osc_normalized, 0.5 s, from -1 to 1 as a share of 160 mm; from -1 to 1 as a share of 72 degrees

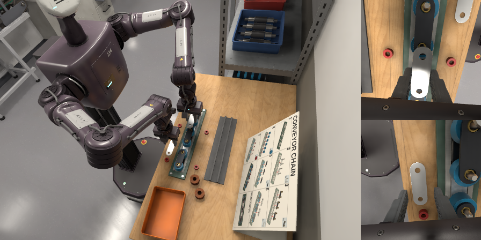R 378 -96 53, 0 0 -100, 100 1 0, 42. L 449 37 90, 0 0 -100, -100 -1 0, 29. Base. Camera 692 -545 944, -28 53 -80, 94 31 -12

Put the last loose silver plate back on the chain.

[-0.018, -0.011, -0.070, 0.000, 0.000, 0.000, 0.24, 0.001, -0.041, -0.001, -0.001, -0.003, -0.001, 1.00, 0.000, 0.000, 0.000]
